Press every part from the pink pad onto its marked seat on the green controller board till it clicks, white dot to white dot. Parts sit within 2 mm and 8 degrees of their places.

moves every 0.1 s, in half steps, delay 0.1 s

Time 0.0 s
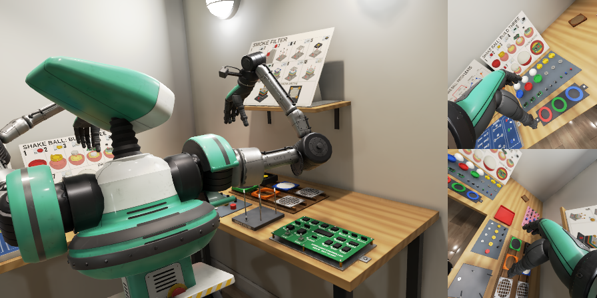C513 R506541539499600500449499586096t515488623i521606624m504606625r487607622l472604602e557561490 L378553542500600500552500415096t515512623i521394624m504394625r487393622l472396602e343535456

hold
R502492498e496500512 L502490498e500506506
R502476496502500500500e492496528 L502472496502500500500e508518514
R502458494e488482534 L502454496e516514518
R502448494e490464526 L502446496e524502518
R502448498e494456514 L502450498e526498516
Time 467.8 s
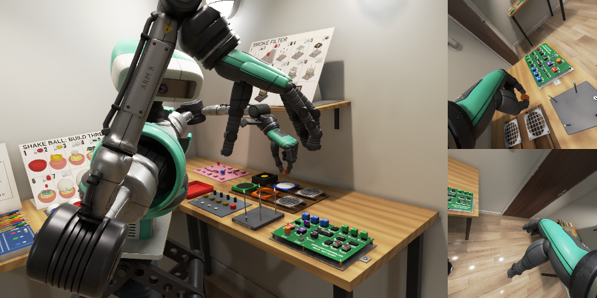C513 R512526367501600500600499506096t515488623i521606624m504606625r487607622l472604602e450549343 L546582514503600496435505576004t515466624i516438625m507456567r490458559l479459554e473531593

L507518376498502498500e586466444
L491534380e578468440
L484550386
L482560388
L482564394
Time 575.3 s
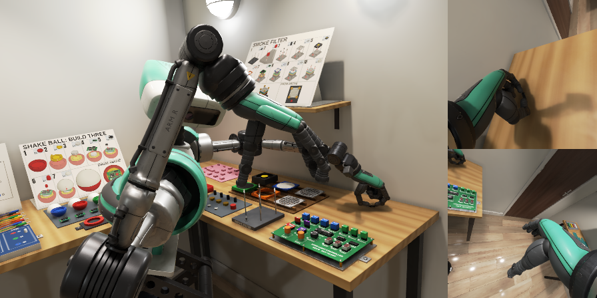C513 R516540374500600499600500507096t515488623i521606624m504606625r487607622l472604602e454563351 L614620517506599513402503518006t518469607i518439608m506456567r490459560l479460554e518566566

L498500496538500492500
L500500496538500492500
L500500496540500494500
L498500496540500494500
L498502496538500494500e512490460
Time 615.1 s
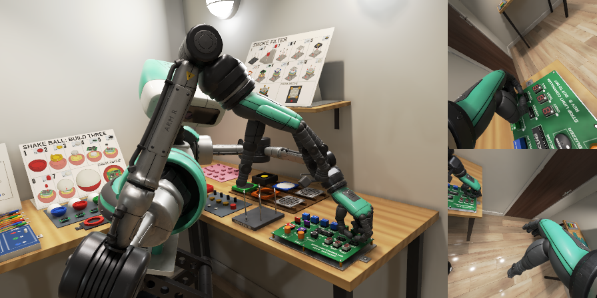C513 R516540374500600499600500507096t515488623i521606624m504606625r487607622l472604602e454563351 L575615453501600499436501576000t518464606i519444607m506457574r490460566l478461559e523570549

L498514500t500498499i500501499m500499500r500500499
L498514502t500499501i500498501m500500501r500500501
L498516504t500499500i500500501
L500518502t500498500i500503500m500500498r500500499l500500499
L500522502t500496498i500505498m500500497r500500497l500500497
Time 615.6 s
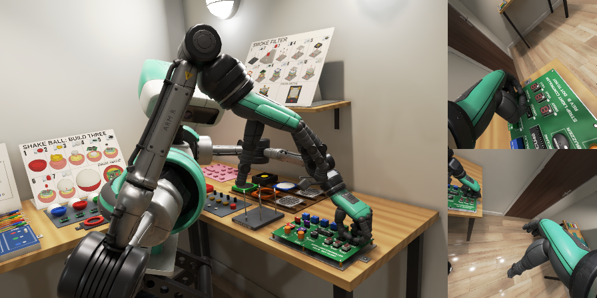C513 R516540374501600499600499507096t515488623i521606624m504606625r487607622l472604602e454563351 L575616453502600498436502576000t518463605i519445606m506457574r490460566l479461559e523571549

Lm500500497l501500497
Lm500500497r500500497l501499497
Li500502501m500500497r500500497
Lm500500497r500500497l500500498
Lm500500497r500500497l500500498
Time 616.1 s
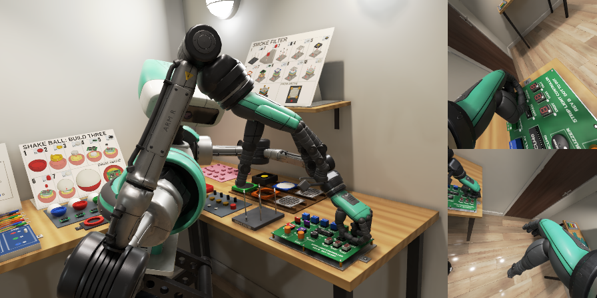C513 R516540374501600499600499507096t515488623i521606624m504606625r487607622l472604602e454563351 L575617453502600498436502576000t517460603i520448604m507457569r490460561l479460555e523571549

L500520504
L498522504t501498501m500500497r500499497l500499498
hold
hold
Lm500499498r500499499l500499499
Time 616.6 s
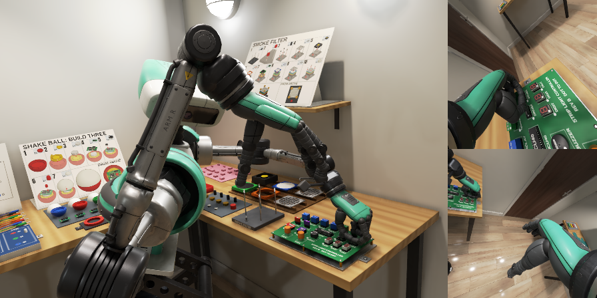C513 R516540374501600499600499507096t515488623i521606624m504606625r487607622l472604602e454563351 L575617453502600498436502576000t517460603i520448604m507456563r490458557l478459552e523571549

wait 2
L500506502t501499501i500500501
L502492500t500502502i499497502m500500502r500500503l500501501
L502480500t500506503i499493503m500501508r500501508l501502505
L500466500m500501510l501502507
L498448500t500509501i499491501
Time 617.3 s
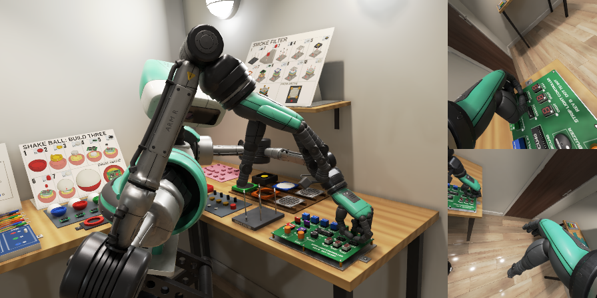C513 R516540374500600499600500507096t515488623i521606624m504606625r487607622l472604602e454563351 L575614453501600499436501576000t518463606i519443607m507457569r490459562l479460555e523570549

L502434504t499512501i498488501m500500503r500500502l500500503
L514432520t499515501i498484500m499500502
L528434538502502502500t498516504i497483504l500500501
L540440558t497516511i498483512
L548446568t499515515i499489514e494476524
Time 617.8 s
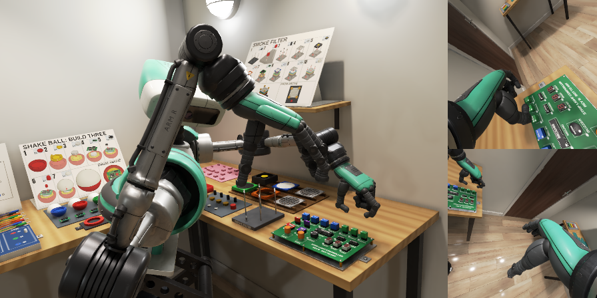C513 R516540374501600499600500507096t515488623i521606624m504606625r487607622l472604602e454563351 L581596461500600500436500577034t515486612i515418614m506457575r490459566l479461559e523563551

L548454568e494478520
L544458560500502500500i500498504
L530468542
L518482526
L510492512
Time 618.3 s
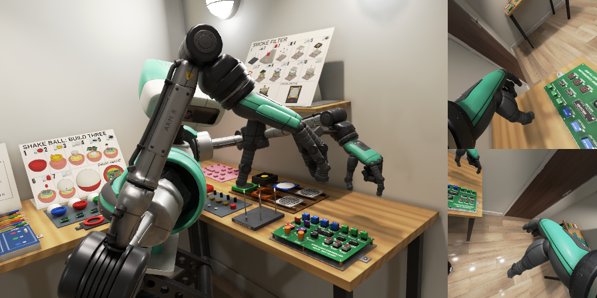C513 R516540374501600499600500507096t515488623i521606624m504606625r487607622l472604602e454563351 L590586474500600499437500578047t515496623i515411624m506457575r490459566l479461560e522559554

hold
hold
hold
hold
hold
